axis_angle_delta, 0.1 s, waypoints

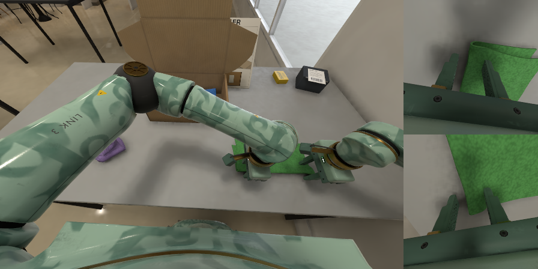R 344 -342 30, 8 0 -100, 100 0 8, 41. L 339 -141 30, 7 -1 -100, 100 0 7, 38. Base. Head 3 56. Camera 173 2 476, 56 3 -83, 5 -100 0

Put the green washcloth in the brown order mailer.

right position: 0.0 0.0 -0.8; rotation: -0.09 0.62 -0.78 0.6
left position: 0.1 0.0 -0.9; rotation: 0.40 0.55 -0.73 0.7
base: 0.0 0.0 0.0
